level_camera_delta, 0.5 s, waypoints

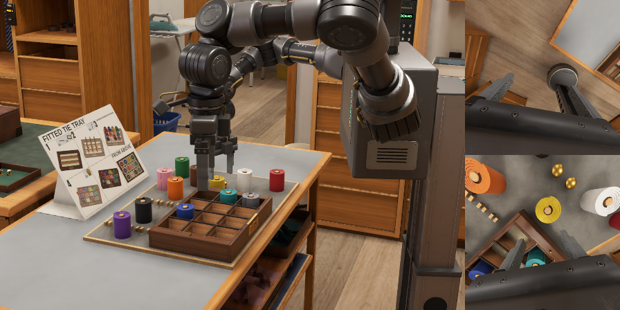R -36 775 2001, 0 100 0, 76 0 66, 70. L -48 450 1162, 0 100 0, 6 0 100, 110. Base. Camera 894, 0 34 94, 100 0 0

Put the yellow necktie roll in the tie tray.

R487504549500510500500 L500500499 B500500500
